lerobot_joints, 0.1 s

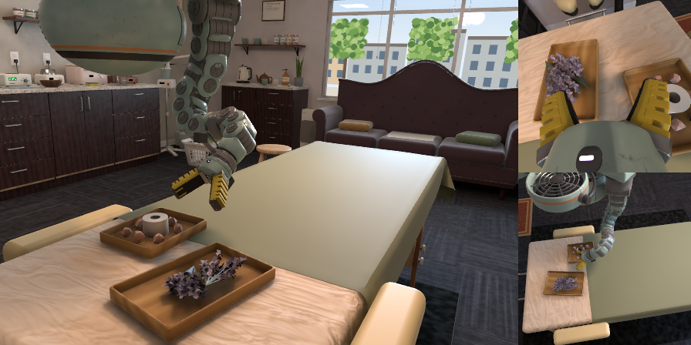R joints 64 -6 13 32 -30 -34 -100, 157 -299 124, -63 -50 -60, -62 78 0, 80. Torso joints 620. Camera 70 -1108 405, 26 93 -26, 96 -26 4
{"j1.pos": 63.6, "j2.pos": -6.3, "j3.pos": 12.8, "j4.pos": 31.9, "j5.pos": -29.7, "j6.pos": -33.9, "j7.pos": -100.1, "grip.pos": 92, "t1.pos": 620.0}

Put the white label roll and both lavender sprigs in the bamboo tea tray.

{"j1.pos": 59.1, "j2.pos": -7.6, "j3.pos": 7.2, "j4.pos": 32.8, "j5.pos": -43.2, "j6.pos": -36.9, "j7.pos": -96.9, "grip.pos": 92, "t1.pos": 620.7}
